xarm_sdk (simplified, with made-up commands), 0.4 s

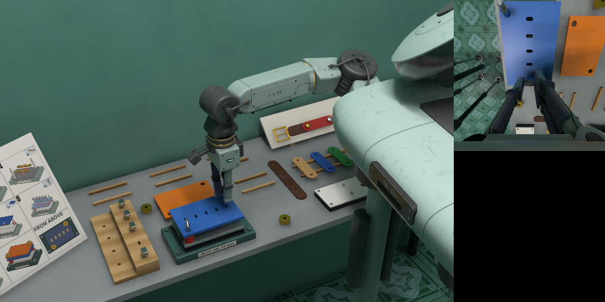R 502 301 906, 0 0 -100, 99 13 0, 19. Base. Camera -557 571 1774, 80 -21 -57, -29 -96 -5
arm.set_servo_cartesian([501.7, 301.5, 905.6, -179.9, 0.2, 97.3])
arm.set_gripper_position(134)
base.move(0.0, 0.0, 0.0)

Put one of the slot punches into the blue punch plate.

arm.set_servo_cartesian([501.7, 301.5, 895.4, -179.9, 0.1, 97.2])
arm.set_gripper_position(64)
